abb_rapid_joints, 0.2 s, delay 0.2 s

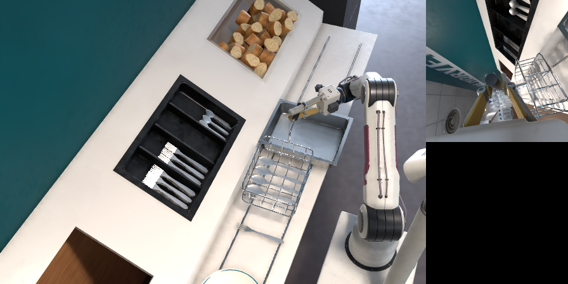R joints 69 49 88 -112 -109 128, 408 -325 280, 64 77 -1, 0 -1 -100, 23. Camera 89 902 1643, 31 -56 -77, -91 -41 -6
MoveAbsJ [68.6,49.1,88.4,-112.4,-108.7,128.3], vmax, fine, tool0;
g_MoveTo 23.4;

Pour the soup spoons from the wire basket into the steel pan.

MoveAbsJ [70.8,47.0,78.0,-112.8,-109.7,134.3], vmax, fine, tool0;
g_MoveTo 0.0;
